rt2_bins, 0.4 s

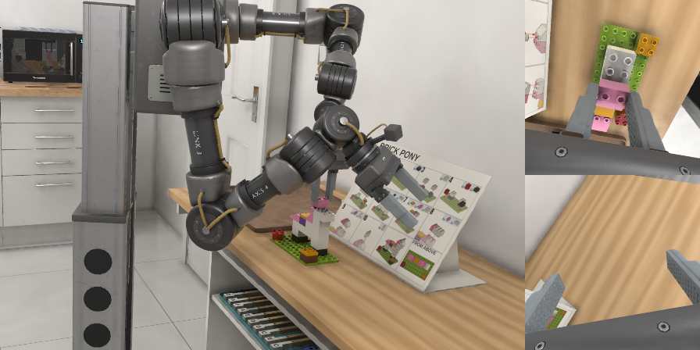R 502 -346 251, 75 -22 -63, -42 -89 -19, 110. L 400 40 155, 0 1 -100, -92 -38 0, 30. Base. Camera 112 -1443 566, 9 97 -24, 99 -7 7

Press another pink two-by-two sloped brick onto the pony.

0 128 128 128 128 128 128 0 128 128 120 128 128 128 255 128 128 128
